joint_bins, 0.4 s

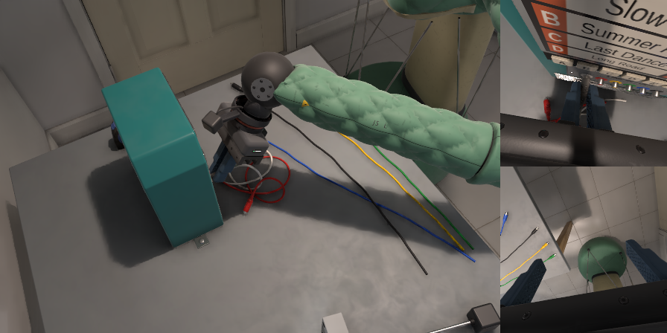R joints 111 24 -85 106 -68 97 -96, 639 60 293, 0 0 -100, 0 -100 0, 110. L joints 49 76 -41 118 61 -78 46, 740 515 83, 55 9 -83, 15 -99 -1, 10. Torso joints 474. Camera 773 1025 797, -10 -57 -81, -95 30 -9

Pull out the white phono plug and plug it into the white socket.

128 128 128 128 128 128 128 255 128 129 128 128 129 128 128 62 128
